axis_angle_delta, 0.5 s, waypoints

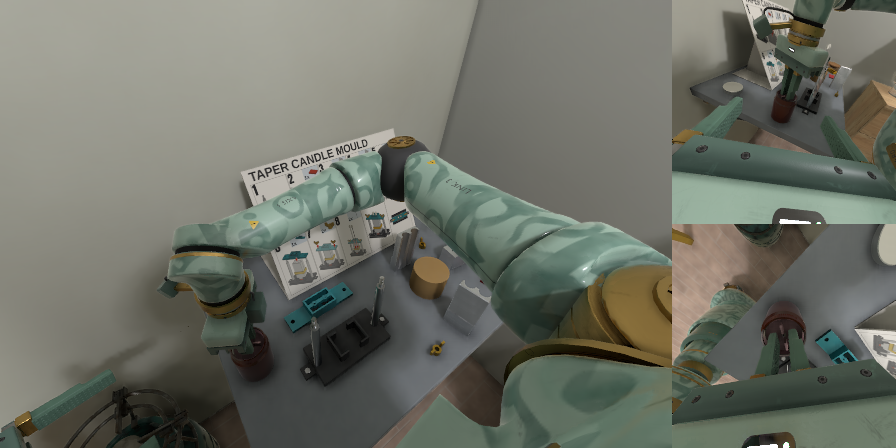R 417 -75 90, -1 0 -100, 83 -56 0, 14. L 392 85 149, 24 -94 -22, -97 -25 1, 110. Base. Head -39 40. Camera 152 -53 534, 59 -48 -65, -63 -78 0

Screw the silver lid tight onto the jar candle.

right position: -0.1 0.0 2.3; rotation: 0.00 0.02 1.00 2.0
left position: 0.0 0.0 0.0
base: 0.0 0.0 0.0
